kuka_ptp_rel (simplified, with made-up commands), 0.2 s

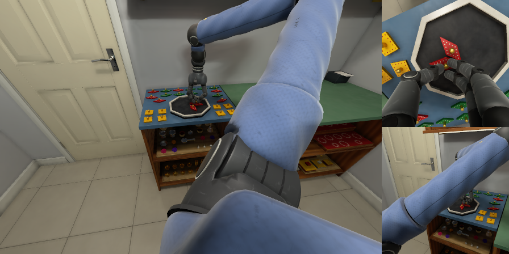R joints 20 122 -37 107 -67 24 85, 413 -823 836, 1 1 -100, 98 20 1, 2, tips 0 -14 177, 15 13 179, -15 9 177. Torso joints 444. Base. Head -64 39. Camera 90 -85 1271, 34 -69 -63, -90 -44 0

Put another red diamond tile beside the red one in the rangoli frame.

PTP_REL {A1 0.05, A2 -0.30, A3 -0.29, A4 0.05, A5 0.16, A6 -0.34, A7 0.32}
GRIP(0.0)
